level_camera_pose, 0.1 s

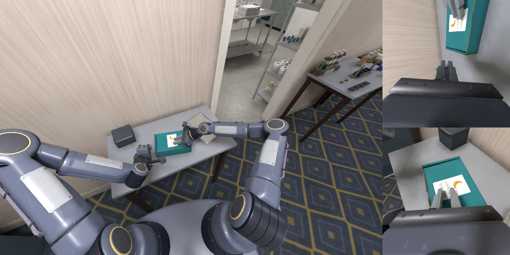R -95 706 477, -79 61 6, 5 -3 100, 18. L -215 619 376, -7 53 84, 5 85 -53, 6. Base. Head -12 50. Camera 790, 0 77 64, 100 0 0
R476677369421561506505497600018 L446655344493553584505585447006 B500500500 E500500

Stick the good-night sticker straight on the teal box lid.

R477675370421561506505497600018 L446655344493553584505585447008
